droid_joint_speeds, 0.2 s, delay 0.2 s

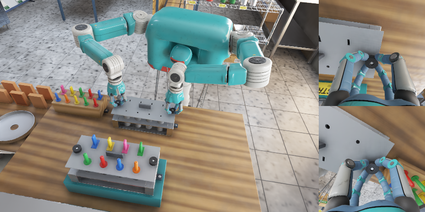R joints 76 55 -68 106 89 -89 160, 451 -207 116, 0 1 -100, -9 -100 -1, 24, tips 0 -18 122, 18 0 123, 0 20 122, -19 0 123. L joints 97 36 -87 106 -84 76 -116, 391 55 114, 0 1 -100, -91 42 0, 23, tips 0 18 122, 19 0 122, 0 -19 122, -18 0 122. Torso joints 412. Camera 1059 209 810, -67 -23 -70, -36 93 5

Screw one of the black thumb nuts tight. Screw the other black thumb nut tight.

[0.00, 0.00, 0.00, 0.00, 0.00, 0.00, 0.00, 0.72, 0.000, -0.026, 0.001, 0.026, 0.000, 0.001, 0.000, 0.026, 0.001, -0.026, 0.000, 0.001, 0.00, 0.00, 0.00, 0.00, 0.00, 0.00, 0.00, 0.72, 0.000, 0.023, 0.003, 0.020, 0.000, 0.003, 0.000, -0.026, 0.002, -0.025, 0.000, 0.003, 0.000]
